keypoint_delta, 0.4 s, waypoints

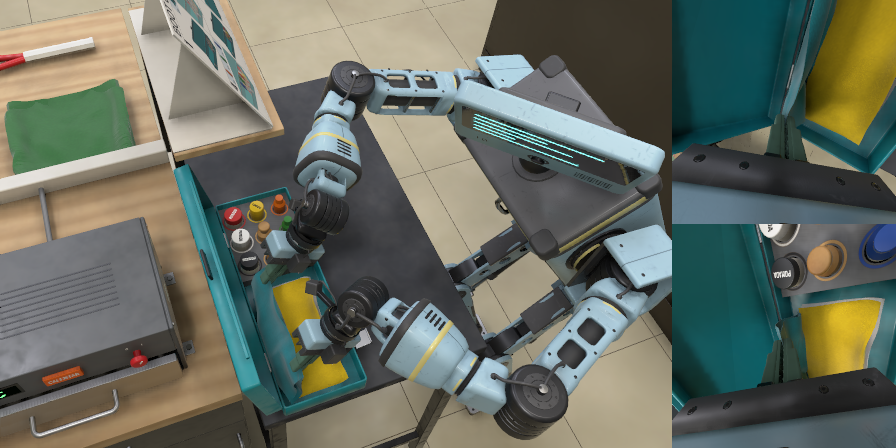R -83 1165 652, -51 84 -20, 78 55 31, 2. L -16 1164 468, -52 83 -21, 77 56 30, 2. Base. Camera 1278, 4 83 56, 100 -5 0

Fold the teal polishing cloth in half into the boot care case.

R520519510497498499505503502 L519518509506503501498499499 B500500500
